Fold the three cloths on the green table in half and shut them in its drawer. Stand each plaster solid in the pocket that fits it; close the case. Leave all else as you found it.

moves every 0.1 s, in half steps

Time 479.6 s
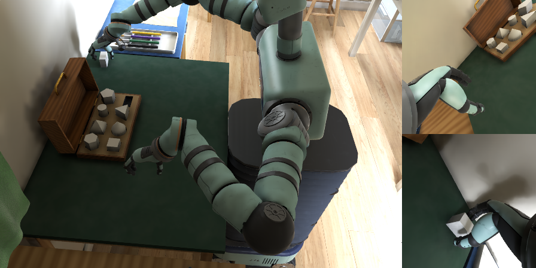C550 R406719544498598521400500492054t513506605i518572605m503573605e497646547 L470690384500600500600500493055t512494605i518427606m503427605e535637320

hold
hold
R504496499
R503496497
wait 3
Rt500505500i500495500m501495500
hold
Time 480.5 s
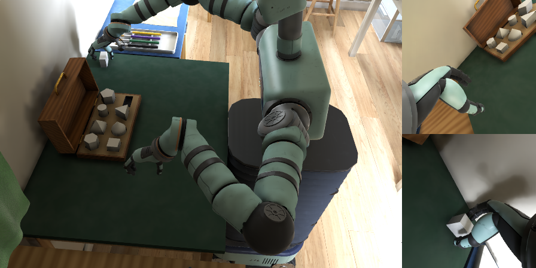C550 R406719543498598521400500492052t513507605i518571605m503572606e497646546 L470690384500600500600500493055t512494605i518427606m503427605e535638320

Ri500495500m500495500
Rt500504500i500495500m500495500
Rt499504500i500495500m500495500
Rt499504500i500495500m500494500
Rt500504500i500495500m500494500
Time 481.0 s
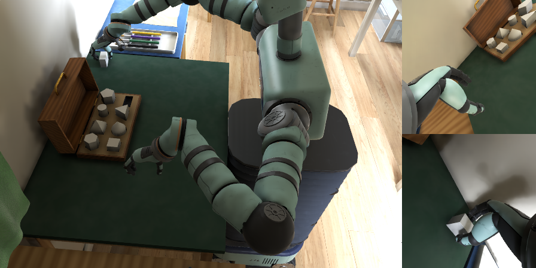C550 R406719543498598521400500492038t513513605i518563605m504564606e497646546 L470690384500600500600500493055t512494605i518427606m503427605e535638320

Rt500504500i500495500m500494500
Rt500504500i500495500m500494500
Rt500505500i500495500m500494500
Rt500505500i500495500m500494500
Rt500505500i500495500m500497500
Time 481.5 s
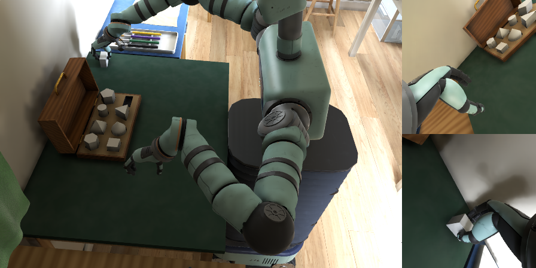C550 R406719543498598521400500492024t513519605i518556605m504555606e497646546 L470690384500600500600500493055t512494605i518427606m503427605e535638320

Rt500501500i500494500m500500499
Rt500505499i500498499m500498499
R504498500t501510498i499495498m500495498
Rt501516496i499493497m500494498
Ri499492497
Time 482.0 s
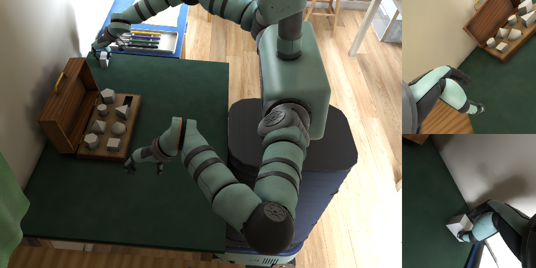C550 R406719543498598521400500492022t513520605i518554605m503554605e497646546 L470690384500600500600500493055t512494605i518427606m503427605e535638320

Rt501515496i500491497m500494498
hold
hold
R504484500
R506472498
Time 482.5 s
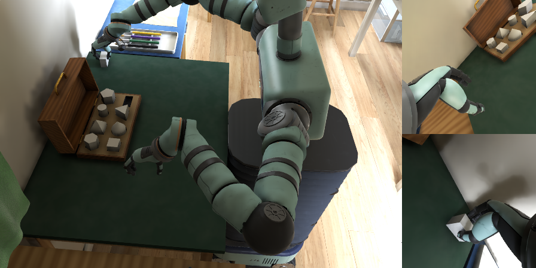C550 R406718543498598521400500492021t513521604i518554605m503554605e497645547 L470690384500600500600500493055t512494605i518427606m503427605e535638320

R511462489500502500500
R522460479
R535468463500504500500
R546480448
R551486442
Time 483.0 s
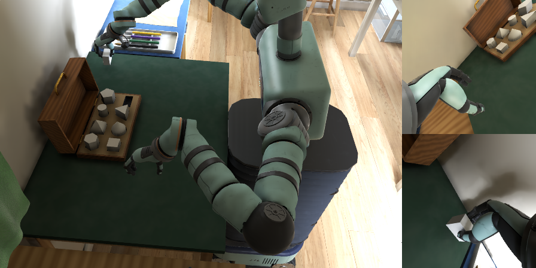C550 R413711535498598521400500495021t513521604i518554605m503554605e500634548 L470690384500600500600500493055t512494605i518427606m503427605e535637320

R550490440499504498500
R548492441e501468487
R547492439499502498500
R547492437500504500500
R544492436500504500500
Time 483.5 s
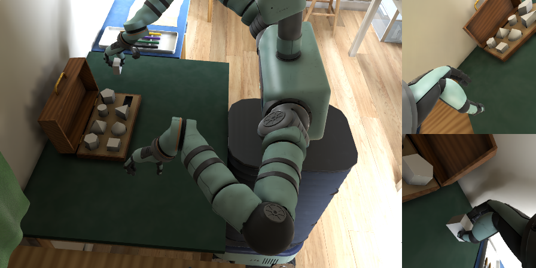C550 R426709519499598521400500498021t513521604i518554605m503554605e502625546 L470690384500600500600500493055t512494605i518427606m503427605e535638320

R542494437499504498500
R540496436
R537496434499504498500
R534494431
R527496430500502500500
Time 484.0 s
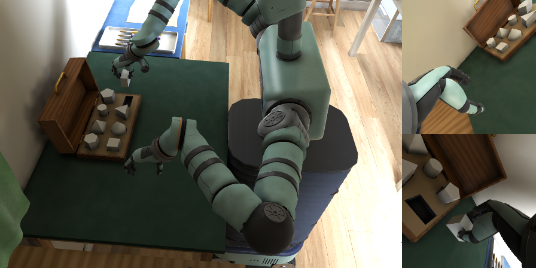C550 R436708500501598521400500501021t513521604i518554605m503554605e499622538 L470690384500600500600500493055t512494605i518427606m503427605e535638320

R518496429500504500500
R511498434
R508502441
R504506460498502501500
R503510480
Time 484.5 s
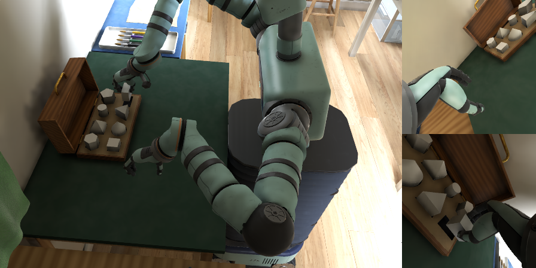C550 R439709483501598521400500504021t513521604i518554605m503554605e494622525 L470690384500600500600500493055t512494605i518427606m503427605e535638320

R503512492
R502514499
hold
R503500503
hold
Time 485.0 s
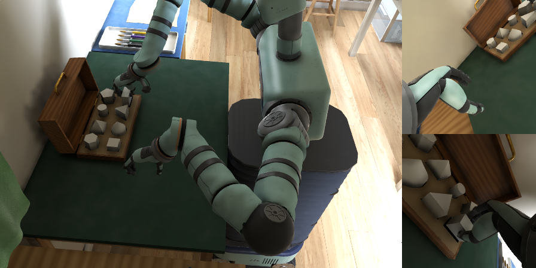C550 R439713482501598521400500504021t513521604i518554605m503554605e493624524 L470690384500600500600500493055t512494605i518427606m503427605e535638320

hold
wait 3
R501496504
hold
hold
R501498502
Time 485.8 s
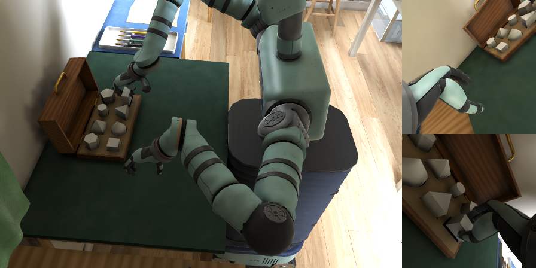C550 R439713482501598521400500504021t513521604i518554605m503554605e493624524 L470690384500600500600500493055t512494605i518427606m503427605e535638320

hold
hold
R503496501502502499500
R502498499
R502498499502500499500
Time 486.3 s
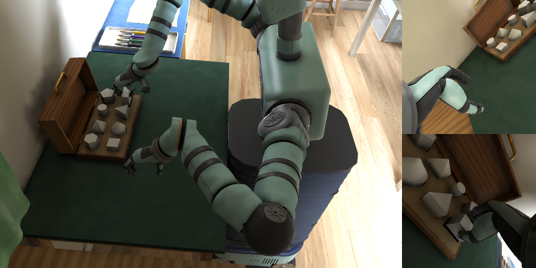C550 R439713482502598522400501504021t513521604i518554605m503554605e493624523 L470690384500600500600500493055t512494605i518427606m503427605e535638320

R502498499502500499500
R503500501
R503504501
R503506501
R503506501
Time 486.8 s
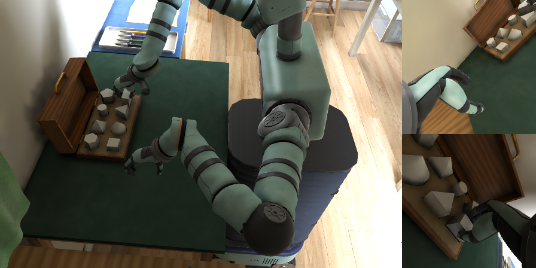C550 R439714482502597522400501505021t513521604i518554605m503554605e492625523 L470690384500600500600500493055t512494605i518427606m503427605e535638320

R503506501
R501508502
R501510504
R503510503
hold
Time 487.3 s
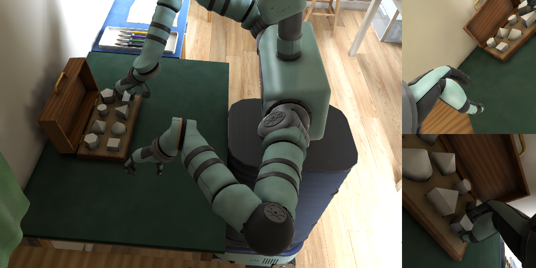C550 R439718482502597522400501505021t513521604i518554605m503554605e491627522 L470690384500600500600500493055t512494605i518427606m503427605e535638320

hold
Rt500511498i499493499m500496499
Rt500504500i500498500m500498500
Rt500499500i500501500m500501500
Rt500499500m500501500
Rt500498499i500502499m500502499
Rt500498500i500502500m500503500
Rt500495500i500507500m500507500
R503498501m500507500
Rt500498500
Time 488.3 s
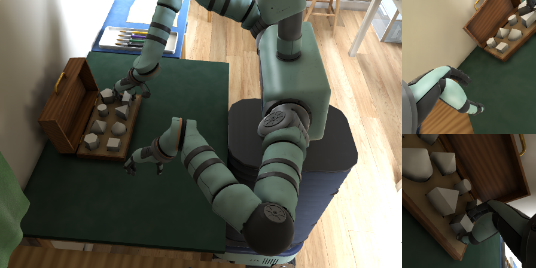C550 R439718482502597522400501505033t513515605i518561605m503561605e491628522 L470690384500600500600500493055t512494605i518427606m503427605e535638320

hold
Ri500501500
hold
hold
R501484502 L497490508t500494500i500505500m500506500
R501472502 L490482512499500503500t500489500i500510500m500511500
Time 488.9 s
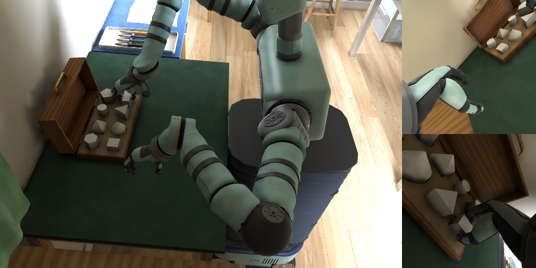C550 R439716482502597522400501504036t513515605i518563605m503563605e492627522 L469689385500600500600500493050t512492605i518429606m503429605e534638320

R503462501 L480472521500500506500t500488500i500511500m500512500
R504454505 L473468530501500508500t500497500i500501500m500501500
R509456518496502501500 L465464537501500508500t501492499i500504499m500502499
R515458533494502500500 L458462546501500508500t500498500i500503500m500502500
R524462557492500501500 L454462558499500509500m500503500
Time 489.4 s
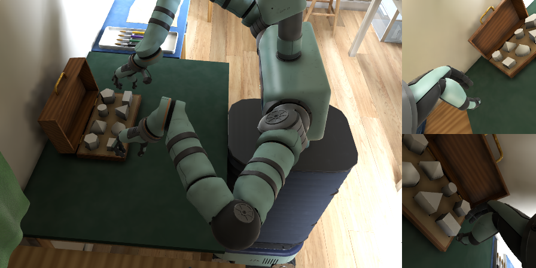C550 R441705487501598519400500505036t513515605i518563605m503564605e496620528 L458680394493600501600507494031t513482604i518438605m503438605e521643324

R535468579490500502500 L452462564500500511500t500494499i500507499m501504500
R541472589492502501500 L452464565500500511500t500499500i500501500m501500500
R543474591492502501500 L454470565502500510500t500501500m500501500
R545478590491502499500 L452474564502500510500
R544478586491502499500 L446478566500500511500
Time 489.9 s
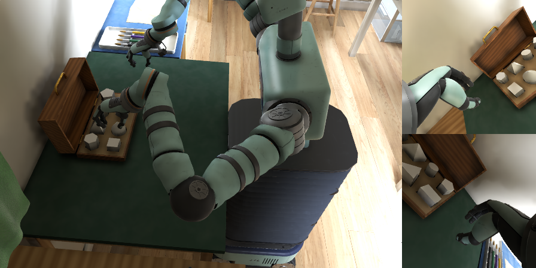C550 R452698511500600510400500506036t513515605i518563605m503564605e513616553 L443672412485599501599515494029t512482604i518440605m503439605e501646339

R542480576494500500500 L441482570500500511500t500501500i500499500
R541478568496500500500e574516564 L440484572501500508500
R539480562496500500500e572526558 L438486573501500508500
R540482560496500500500e571534550 L438486573501500508500
R539482556 L437490571501502508500
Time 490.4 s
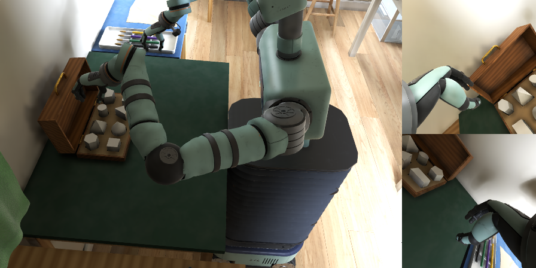C550 R462694529500600505400500506036t513515605i518563605m503564605e535621572 L425669432479598501597521494030t512482604i518439605m503440605e487648360

R536482550497502499500 L437492569502502510500
R534484543496502500500 L434492564502500510500
R530488538496500500500 L436494557503500507500
R524490529 L441496548
R521492520498500501500 L444500539501500502500
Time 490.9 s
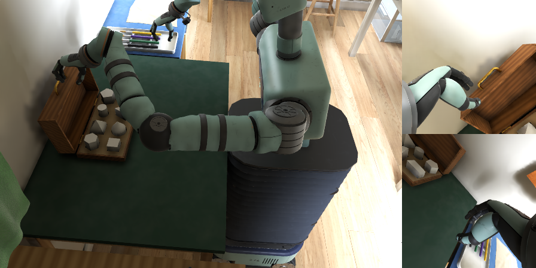C550 R470691540500600501400500506036t513515605i518563605m503564605e552628579 L407668449475597501596525493030t512482604i518439605m503440605e481649383

R516492515 L446506532500500500500
R516494513 L447508529501500497500
R512494510 L453514522501500497500
R510494509497500499500 L463518516501500497500
R507496506 L476522505500500496500
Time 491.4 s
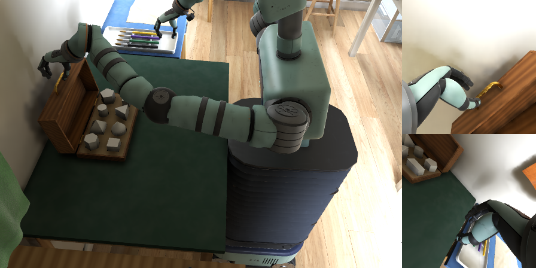C550 R473690544500600499400500506036t513515605i518563605m503564605e559631580 L395672457479598501598521494030t512482604i518439605m503440605e481647403

R505496502 L489526498500500494500
L496526495500500496500
L500520494501500497500
L502510495
hold
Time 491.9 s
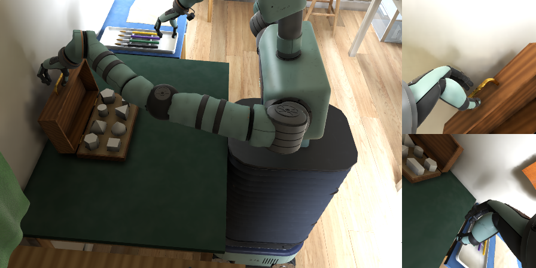C550 R473690544500600499400500506036t513515605i518563605m503564605e560631580 L393678457483598501598518493030t512482604i518439605m503440605e482649408

hold
hold
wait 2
R502496495 L506498493
hold
hold
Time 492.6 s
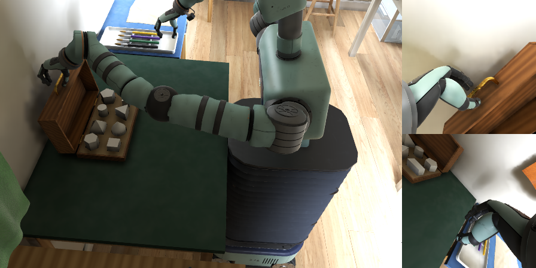C550 R473690544500600500400500506036t513515605i518563605m503564605e560631580 L393678456482598501598518493030t512482604i518439605m503440605e482649407

hold
Lt500499500i500502500m500501500
Lt500495500i500505500m500504500
Li500505500
Li500505500m500505500
Lt500496500i500505500m500505500
Lt500496500i500505500
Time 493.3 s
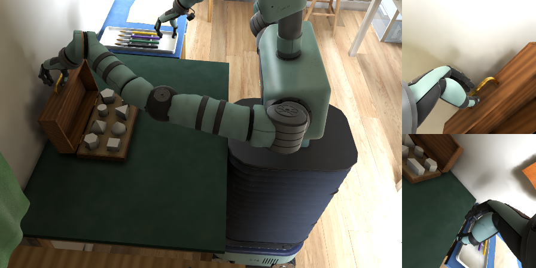C550 R473690544500600499400500506036t513515605i518563605m503564605e560631580 L393678456482598501598518493019t513477604i518445605m503445605e482649407

Li500505500m500505500
Lt500496500i500506500m500505500
Lt500496500i500506500m500505500
Lt500501500i500506500m500505500
Lt500501500i500506500m500505500
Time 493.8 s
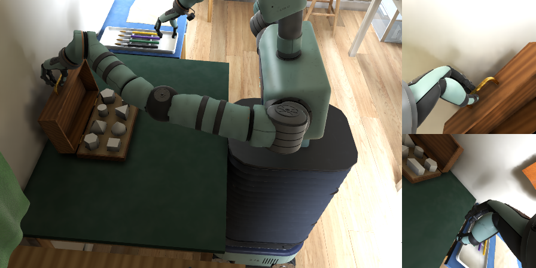C550 R473690544500600499400500506036t513515605i518563605m503564605e560631580 L393678456482598501598518493009t513474605i518454606m503452605e482649407

Lm500505500
Lt500498500m500503500
Lt501493498i500504498m500501499
Lt501487497i499508497m500502499
Lt502482494i499511495m501504497
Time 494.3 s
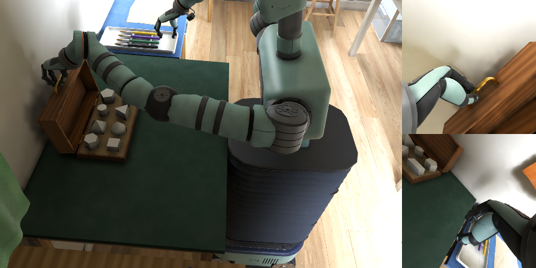C550 R473690544500600499400500506036t513515605i518563605m503564605e560631580 L393678456482598501598518493002t513472604i518458605m503457605e482649407

hold
Lt502483494i499511495
Lm500503499
hold
hold
L512492498501500502500
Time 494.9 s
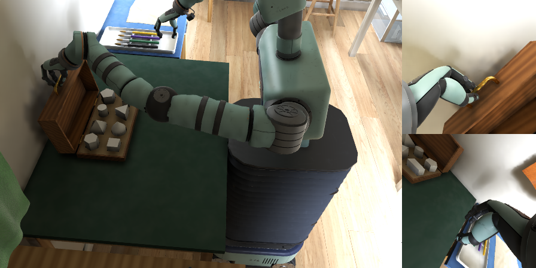C550 R473690544500600499400500506036t513515605i518563605m503564605e560631580 L393678456482598501598518494000t513472604i522460605m504458604e482649407

L521490498500500504500
L529488497500502506500
L535488495501502508500e494504455
L537488496501500508500
L537490496501500508500
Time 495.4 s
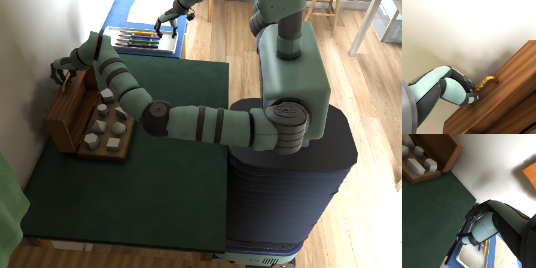C550 R473690544500600499400500506036t513515605i518563605m503564605e560631580 L400677455475597501597525494000t514472604i522460605m504458604e480651396

L537492496501500508500
L537492496501502508500
L537494496501502508500t502483494i494511495
L537494496501500508500
L537496496501500508500
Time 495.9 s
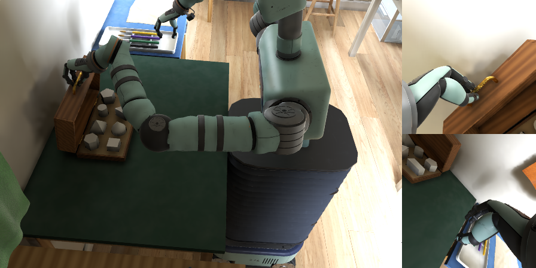C550 R473690544500600499400500506036t513515605i518563605m503564605e560631580 L409676455467594502594533494000t514472604i521460605m504458604e480654387

L537498496501500508500
L535498495501500508500
L531498497501500508500
L525498497
L518498497501500502500
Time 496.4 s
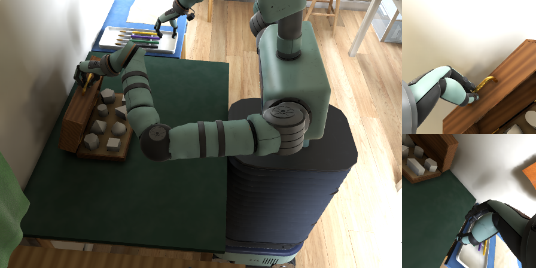C550 R473690544500600499400500506036t513515605i518563605m503564605e560631580 L416677454460592503592540494000t514472604i520460605m504458604e481656382

L512496498
hold
hold
L512496498499502503500
L521498498500502506500e501500491
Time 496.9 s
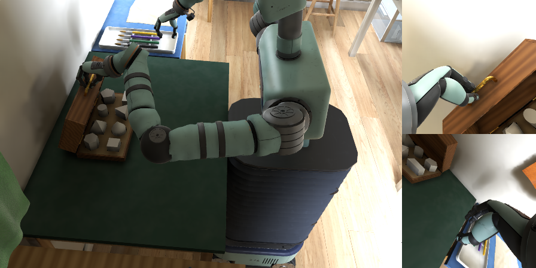C550 R473690544500600499400500506036t513515605i518563605m503564605e560631580 L418677454459591503591541494000t514472604i520460605m504458604e481657381

L529502497501500508500
L535504495501500508500
L541508495500500511500
L547512495501500513500
L547514495501500513500
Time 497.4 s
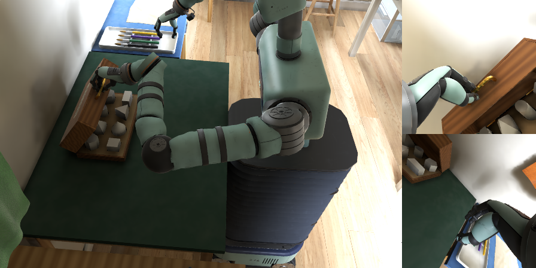C550 R473690544500600499400500506036t513515605i518563605m503564605e560631580 L428681453449586504586551494000t514472605i520460605m504459604e482661377

L545516495501500513500
L545518495501500513500e506524493
L544522496501500513500e504524494
L542524497501500513500t503482493i496512494e507530495
L542526497501500513500e507534497
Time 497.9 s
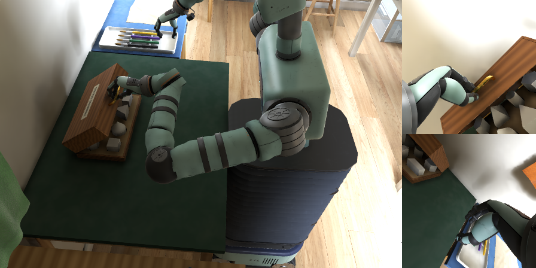C550 R473690544500600499400500506036t513515605i518563605m503564605e560631580 L438688453439579504579561494000t514472604i518460605m504459604e484669374

L539526496501500513500
L539528496501500513500i499510496
L537530496501500513500
L535532495501500513500
L533534496501500515500t503484494i498512494e511530502
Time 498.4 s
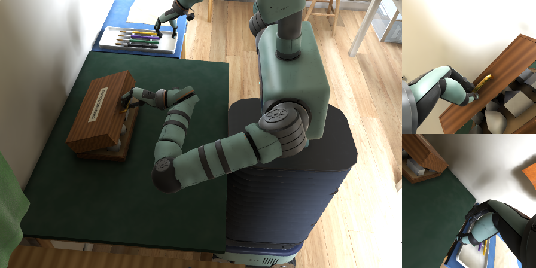C550 R473690544500600499400500506036t513515605i518563605m503564605e560631580 L447697452429570505570571495000t514471604i519459605m504458604e487680374

L531534497502500512500e510526503
L525530497502500510500
L521526498499500509500t502484494i499510495
L520522497499500509500
L518520495501500508500
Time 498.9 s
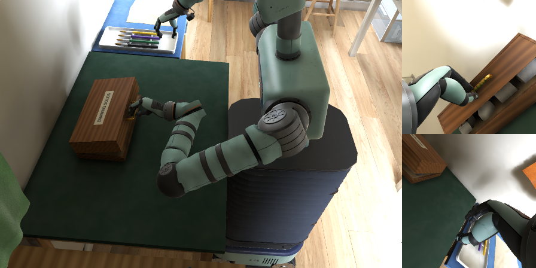C550 R473690544500600499400500506036t513515605i518563605m503564605e560631580 L451706452422563505563578496000t513470604i514459605m504458604e490687375

L514516497500500506500i502509497
L514512497500500504500
L512510498
L510510498501500502500t502487495i501513495m500504498
L510508498501500504500
